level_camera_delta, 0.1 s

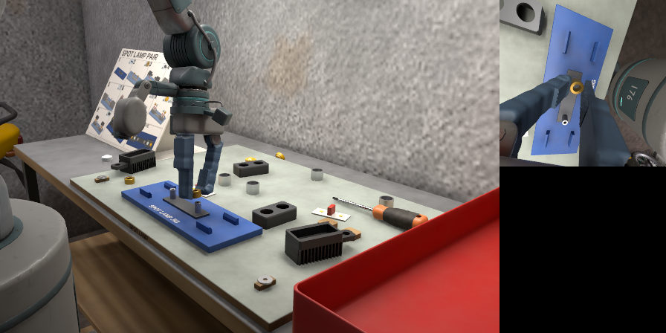R -106 290 768, -3 96 -26, -78 -18 -60, 21. Base. Camera 362, 0 30 95, 100 0 0

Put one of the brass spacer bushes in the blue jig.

R500501500500500499492 B500500500
